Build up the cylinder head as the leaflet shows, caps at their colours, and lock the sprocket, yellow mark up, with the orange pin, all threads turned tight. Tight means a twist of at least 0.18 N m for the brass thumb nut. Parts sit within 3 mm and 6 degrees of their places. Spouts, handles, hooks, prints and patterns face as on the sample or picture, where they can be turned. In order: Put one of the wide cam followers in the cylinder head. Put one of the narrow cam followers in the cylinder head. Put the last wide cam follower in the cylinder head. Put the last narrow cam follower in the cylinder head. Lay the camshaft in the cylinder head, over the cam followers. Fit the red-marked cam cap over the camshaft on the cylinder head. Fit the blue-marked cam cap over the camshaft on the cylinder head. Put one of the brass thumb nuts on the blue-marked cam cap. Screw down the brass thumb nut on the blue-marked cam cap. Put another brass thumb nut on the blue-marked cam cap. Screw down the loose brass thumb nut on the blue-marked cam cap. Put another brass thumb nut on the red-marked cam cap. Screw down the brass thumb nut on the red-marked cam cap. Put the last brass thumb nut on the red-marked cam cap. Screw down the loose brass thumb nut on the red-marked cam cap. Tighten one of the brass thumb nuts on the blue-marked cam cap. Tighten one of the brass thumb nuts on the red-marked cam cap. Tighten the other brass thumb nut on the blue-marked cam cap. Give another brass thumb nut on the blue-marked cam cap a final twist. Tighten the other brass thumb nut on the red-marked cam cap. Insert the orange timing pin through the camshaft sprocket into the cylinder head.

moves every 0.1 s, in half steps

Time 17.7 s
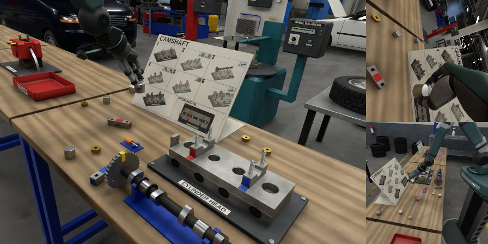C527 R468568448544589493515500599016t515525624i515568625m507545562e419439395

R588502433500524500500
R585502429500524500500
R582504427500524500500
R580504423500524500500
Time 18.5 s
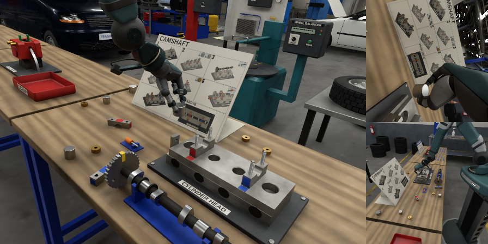C527 R499572417539590478549500587016t515525624i515568625m507545562e435443383

R550534413500522500500
R540544421498518499500
R526546443498512499500
R512544467500508500500
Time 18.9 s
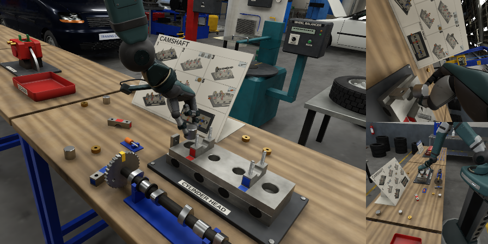C527 R507581403536590474558500581016t515525624i515568625m507545562e444449379

R504526486
hold
R501500498
hold
R500500500t503521494
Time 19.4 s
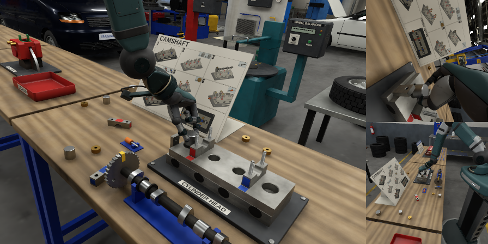C527 R507583402536590474559500580016t515525624i515568625m507545562e447451379

R498502499
R498504499
R498510499
R498516499
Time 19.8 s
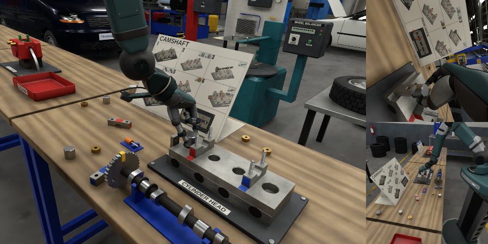C527 R507584401536590474559500580016t516525624i515568625m507545562e447452379

R500520500
R500520500
R500512500
hold
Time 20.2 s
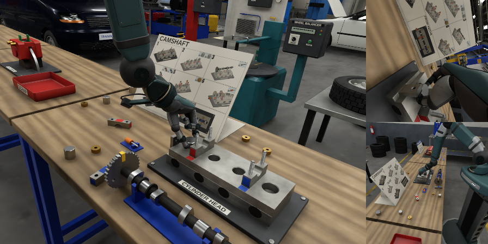C527 R507588401536590474559500580016t516526624i515568625m507545562e449455380

hold
Rt501515496i502484496
Rt500505499i501495499
Rt500499500i500501500
Rt500497500i500503500
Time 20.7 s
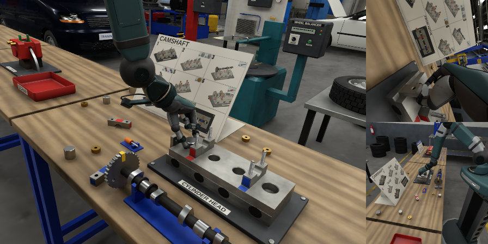C527 R507588401536590474559500580017t516525624i515569626m507545562e449455380

Rt500497500i500503500
hold
Rm500500501
Rt500499500i500501500m500499505
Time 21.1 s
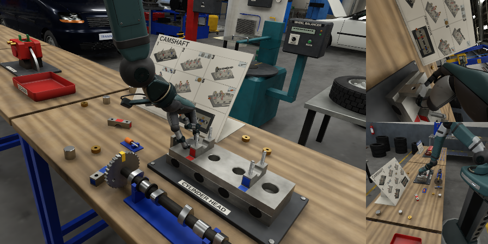C527 R507588401536590474559500580021t516522624i515572626m507545562e449455380

R500496500t500498500i500501500m500498507
R499472502t499499500m500499508
R494444506t499499500m500500506
R475428527501492498500m500500505
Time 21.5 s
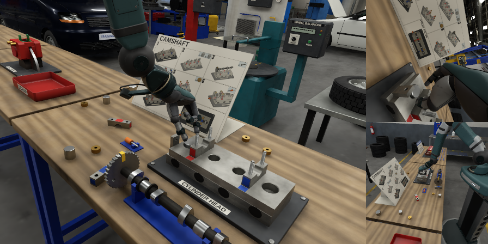C527 R506580403536590474559500581022t515521624i515573626m507543572e446450379

R457432551500486500500
R443448568500480500500
R435466577500478500500
R430480580500476500500
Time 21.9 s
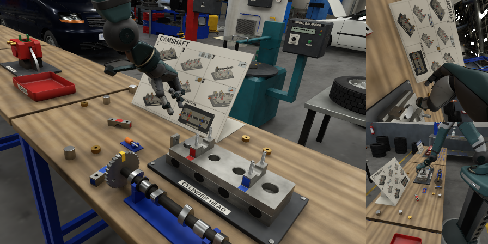C527 R494570417540589480546499589022t515521624i515573626m507543574e434441381

R427488584500474500500
R425494584500474500500
R425500584499474502500
R423502583501474503500
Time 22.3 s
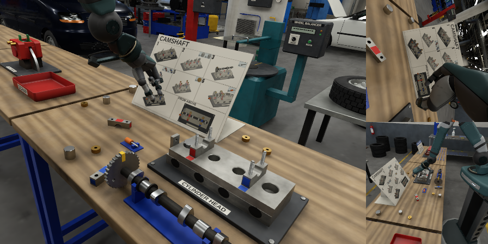C527 R478569434543589487528500596022t515521624i515573626m507543574e426439388

R423504583502476501500
R420508584502474501500
R420510581500474500500
R420512581500474500500
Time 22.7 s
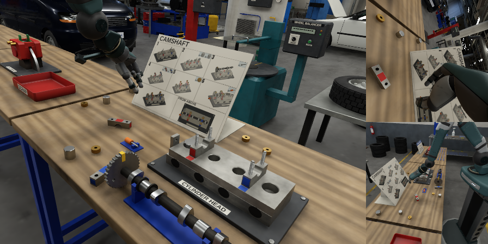C527 R462571451545589495510500600022t515521624i515573626m507543574e420440396

R420512581502476501500
R419516578502476501500
R419518578500476500500
R419520578500476500500
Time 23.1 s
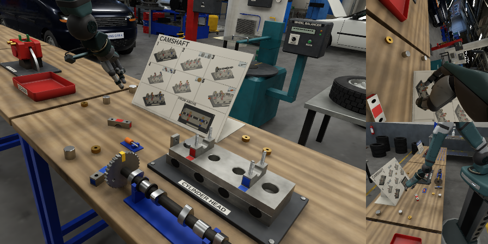C527 R446574468545589503492501600022t515521624i515573626m507543574e413444405

R420522577502478501500
R420528574502480501500
R421532575502480501500
R425540573500480500500
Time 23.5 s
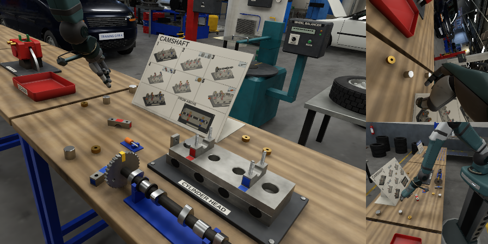C527 R430580484544589510477500597022t515521624i515573626m507543574e407451415

R432546566500482500500
R452548547
R473542530502494501500
R488526514
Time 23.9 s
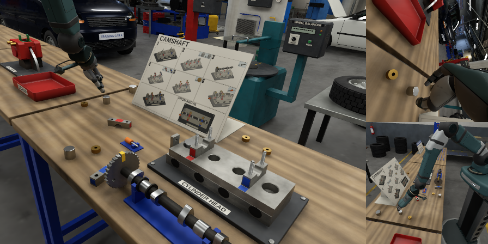C527 R422590493543589513470500595022t515521624i515573626m507543574e403460423

hold
R497500501
hold
R500502500
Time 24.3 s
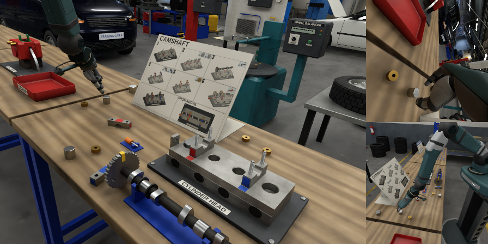C527 R422590494543589514470500595022t515521624i515573626m507543574e403462424

R502514504
R505528511
R507532512
R509530508500502500500
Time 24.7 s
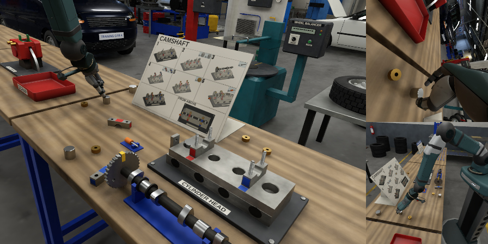C527 R423596495543589513470500595022t515521624i515573626m507543574e403466426

R511526505
R511522502
R507512504
R502504501
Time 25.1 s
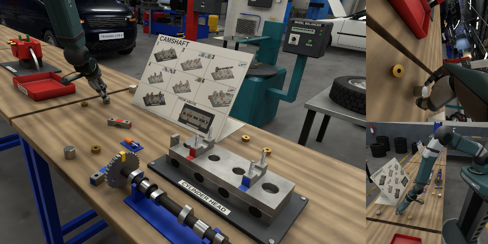C527 R425600496543589513471500596022t515521624i515573626m507543574e405470428

hold
Rt500504500i500494500
hold
Rt500504500i500494500
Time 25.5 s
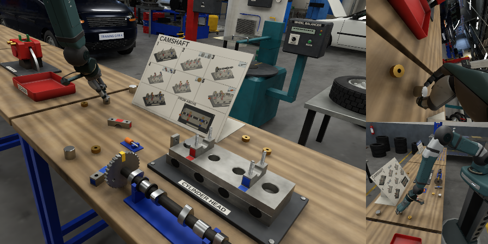C527 R424600496543589513471500596018t515523624i515569626m507543574e405470428

Rt500504500i500494499
Ri500494500
Rt500503500i500494500
Ri500496499
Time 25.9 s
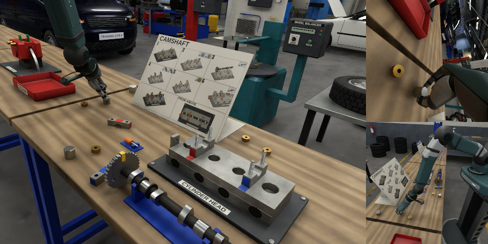C527 R424600496543589513471500596014t515525624i515565626m507543574e405470428

Rt501511497i502489496m500500498
Rt502519494i503483493m500500497
Rt502521493i503482493
R500496500t502521494i503481494m500500497
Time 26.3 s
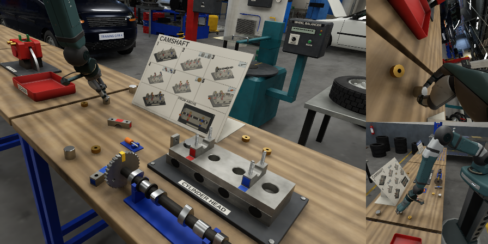C527 R424600496543589513471500596011t516527624i516563625m507543571e405470428

R500476500m500500497
R500456500i503481493m500500497
R500452500m500500497
R500460500
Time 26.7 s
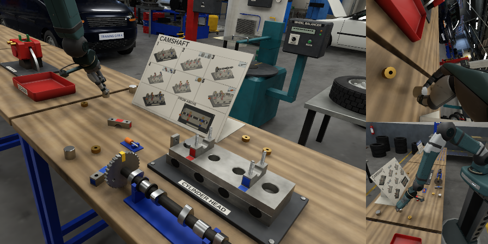C527 R424591496543589513471500596011t516527624i515563625m507543568e404465425

R500476500m500500497
hold
Rm500500497
hold
R504496498500502500500
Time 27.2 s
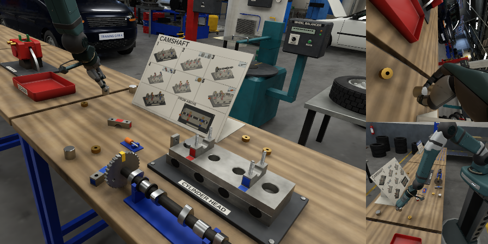C527 R424590496543589513471500596011t516527624i515563625m507543564e404462424

R516474484500504500500t501520494m500501499
R531450468500508500500
R548440450500512500500
R560446435500516500500
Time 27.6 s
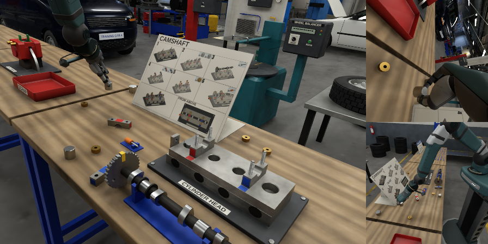C527 R429583491544589511475500597012t515527624i515563625m507544563e406454418

R569454428500518500500
R573460426498518499500
R575464423498520499500
R576468421500522500500
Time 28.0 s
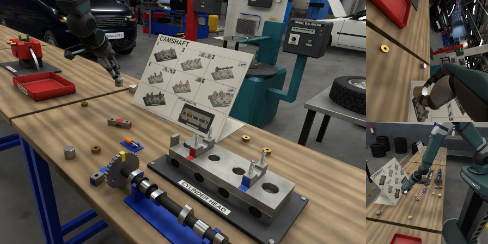C527 R444572474545589505489500599012t515527624i515563625m507544563e411445407

R576470421500522500500
R578472422498522499500
R579476421498524499500
R580478419498524499500
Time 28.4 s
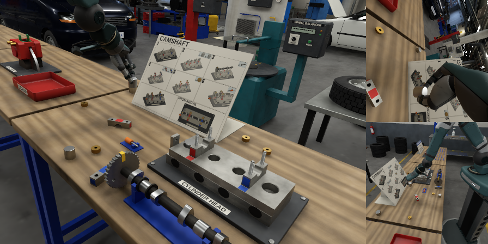C527 R460566458545589498506500600012t515527624i515563625m507544563e416439397

R579480418498524499500
R580480419500526500500
R581484417500526500500
R580486419498524499500
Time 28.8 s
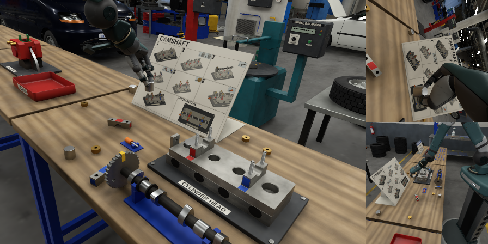C527 R476563441543589489524500597012t515527624i515563625m507544563e421436388

R580488416498524499500
R580488416498526499500
R580490416500526500500
R580494416500524500500
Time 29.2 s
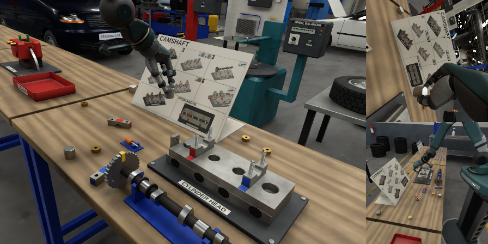C527 R490560426541589482539500592012t515527624i515563625m507544563e426435380

R580498416498524499500
R580500416498524499500
R580504416498524499500
R578510415498522499500
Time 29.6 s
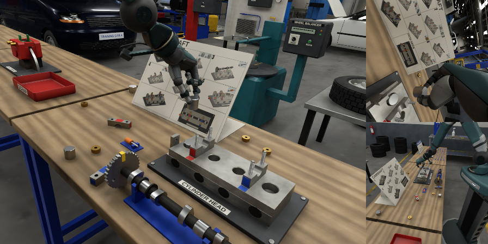C527 R508560406536590474557501582012t515527624i515563625m507544563e432437374

R578516415498522499500
R576522418500520500500
R574530422500520500500
R570542424498518499500
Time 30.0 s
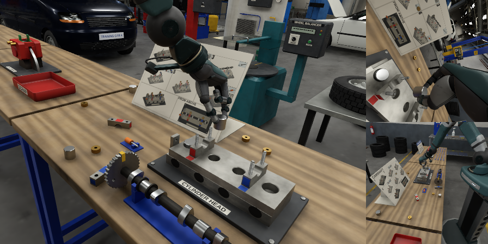C527 R522564391532590469567501574012t515527624i515563625m507544563e442443369

R562558433498514499500
R550570447499512497500
R529568467501508498500
R513558484
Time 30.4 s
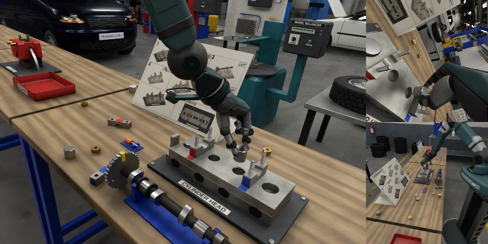C527 R534579378529590466575501566012t515527624i515563625m507544563e453455365

R503532495
R501510498
hold
hold
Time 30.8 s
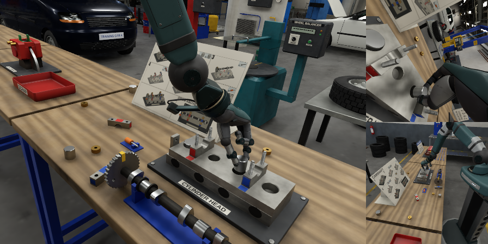C527 R535583377529589466575501566012t515527624i515563625m507544563e456458365

R499502502
R497506501498498499500
R498512499
R498518499500500500500
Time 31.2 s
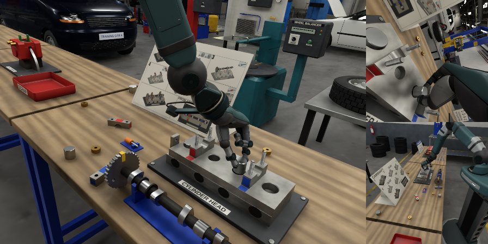C527 R535585377530589465575501567012t515527624i515563625m507544563e456459365

R500522500
R500522500
R500514500
hold
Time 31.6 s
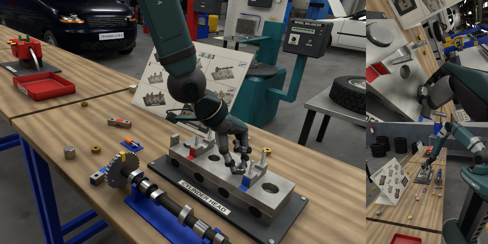C527 R535588377530589466575501566012t515527624i515563625m507544563e458462366

hold
Rt501516496i502486496
Rt501505499i501495499
Rt500499500i500501500
Rt500497500i500503500
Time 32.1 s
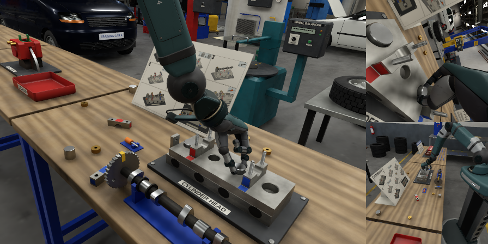C527 R535588377530589466575501566013t515526624i515564625m507544563e458462366

Rt500497500
Ri500502500
Rt500499500
Rt500501500
R500496500t500496500i500507500m500500502
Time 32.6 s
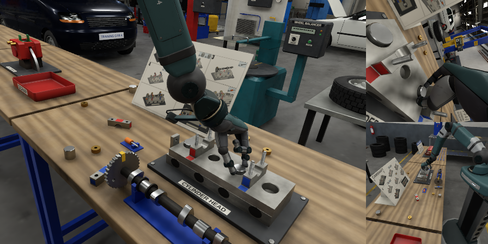C527 R535588377530589466575501566017t515523624i515567625m507544563e458462366

R498470503t500494500i500511500m500499506
R493444510i500509500
R477432531502496501500i500504500m499500506
R459436554504492505500m499500506
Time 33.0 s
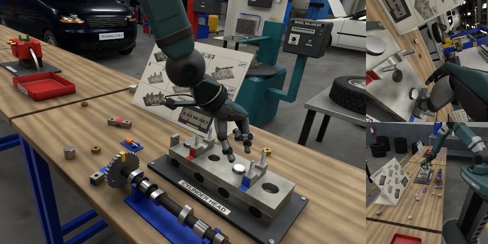C527 R533579380530589467574500567027t515518624i515577625m507543569e453455366

R445446572504490505500
R440458580506490506500
R437468583506488506500
R438474586506488506500
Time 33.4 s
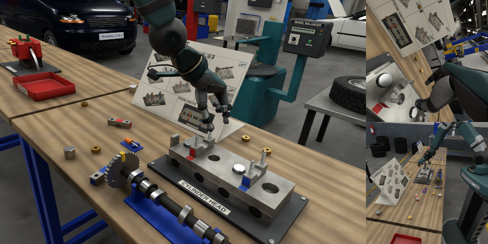C527 R520569396529592472568501573027t515517624i515576625m506543574e443445372

R437478588506486506500m500500501
R436480589506486506500
R437482590506486506500
R437486590504486508500
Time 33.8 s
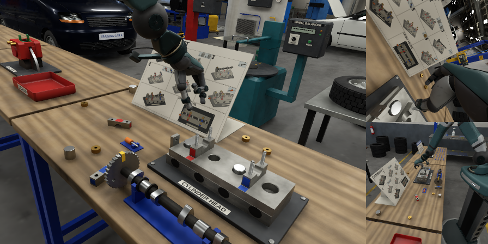C527 R507565414528594478561501580027t515517624i515576625m506543574e435440378

R436488592504486508500
R436490592506484506500
R436492592504484505500
R436494592504486505500
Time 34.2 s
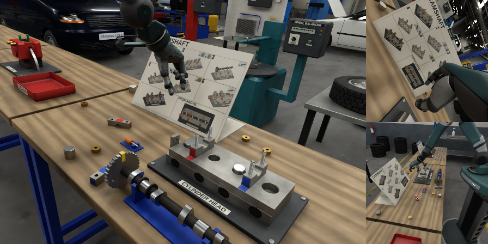C527 R494563433526595484551501586027t515517624i515576625m506543574e429439385

R436494592504486508500
R437496595503486507500
R438500593504486505500
R437502595504486505500
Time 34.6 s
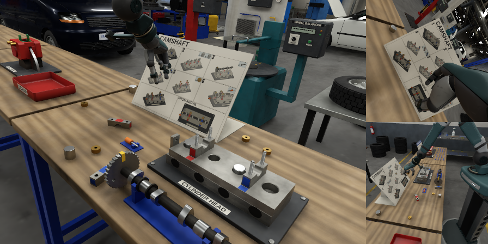C527 R481562453523597489542501591027t515517624i515576625m506543574e424440392

R438504593503486507500
R440504594503488507500
R440506594503488507500
R441508595504488505500
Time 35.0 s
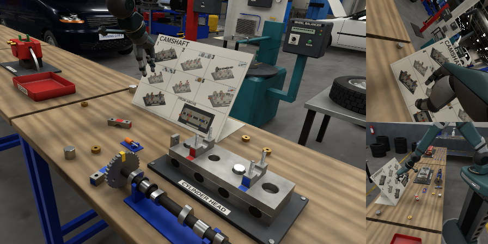C527 R470563470520598492534501594027t515517624i515576625m506543574e420444401

R441514595504490505500
R444516595503490507500
R446520596503490507500
R447522594504492505500
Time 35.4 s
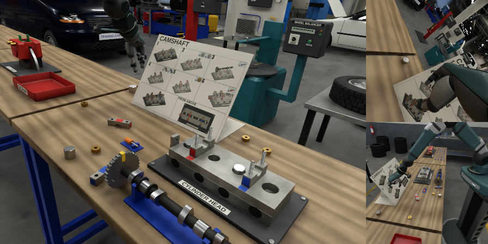C527 R457566493516599495526501597027t515517624i515576625m506543574e416451411

R450528594504492505500
R454534594502494504500
R460542593502494504500
R465548592502496504500
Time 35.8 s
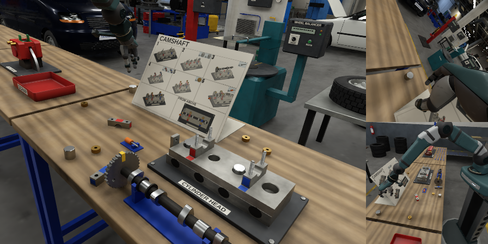C527 R449572510513599496521501598027t515517624i515576625m506543574e414465422

R477558585502496504500
R485564577
R496560557
R502548537
